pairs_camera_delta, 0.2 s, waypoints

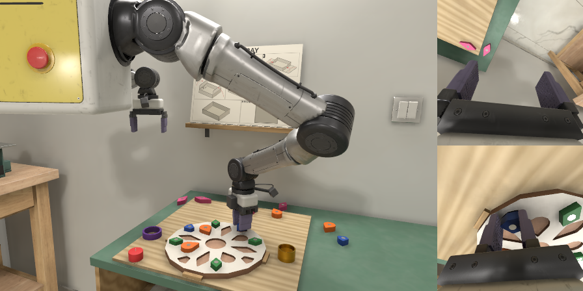R 72 240 896, -1 98 18, 42 16 -89, 29. L -244 -59 1016, -1 98 18, -100 -2 6, 94. Base. Camera 1290, 1 -98 -18

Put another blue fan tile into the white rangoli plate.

R: position x=+0 y=+3 z=+0 rotation rx=+0.0 ry=-0.4 rz=-0.1 grip=-29 | L: position x=+0 y=+0 z=+0
